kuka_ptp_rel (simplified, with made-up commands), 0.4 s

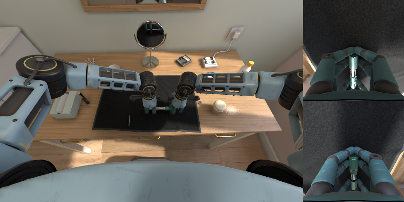R joints 77 40 -108 105 -106 64 70, 414 -124 20, 0 7 -100, -100 0 0, 0, tips 19 -3 132, 19 7 133, -19 17 131, -19 -16 131. L joints 79 16 -111 91 -100 63 78, 415 2 19, 0 -7 -100, 100 -1 0, 0, tips 19 8 127, 19 -4 126, -19 -17 131, -19 16 131. Torso joints 685. Base. Head 0 60. Camera 120 0 618, 49 0 -87, 0 -100 0

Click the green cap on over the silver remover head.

L: PTP_REL {A1 0.19, A2 0.88, A3 -0.03, A4 0.77, A5 -0.08, A6 0.00, A7 -0.13}
L: GRIP(12.9)
L: SET_thumb({thumb_x 0.0, thumb_y 12.3, thumb_z 5.5})
L: SET_index({index_x 0.0, index_y -17.5, index_z 8.1})
L: SET_middle({middle_x 0.0, middle_y -17.8, middle_z 8.8})
L: SET_ring({ring_x 0.0, ring_y 17.3, ring_z 8.9})
